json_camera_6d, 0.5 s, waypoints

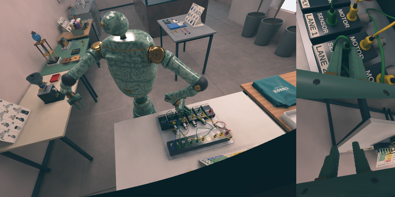R -590 82 1172, 63 77 7, 68 -60 42, 26. L 337 107 1094, 80 54 25, -31 73 -61, 14. Base. Camera 985, -13 -67 -73
{"right": {"position": [-0.590, 0.082, 1.172], "rotation": [-0.366, 0.217, 0.905, 0.684, -0.597, 0.419], "gripper": 0.026}, "left": {"position": [0.337, 0.107, 1.094], "rotation": [0.511, -0.412, -0.755, -0.309, 0.731, -0.608], "gripper": 0.014}, "base": [0.000, 0.000, 0.000]}

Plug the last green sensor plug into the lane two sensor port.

{"right": {"position": [-0.589, 0.082, 1.171], "rotation": [-0.366, 0.216, 0.905, 0.684, -0.597, 0.420], "gripper": 0.026}, "left": {"position": [0.339, 0.113, 1.102], "rotation": [0.515, -0.408, -0.754, -0.308, 0.732, -0.607], "gripper": 0.000}, "base": [0.000, 0.000, 0.000]}
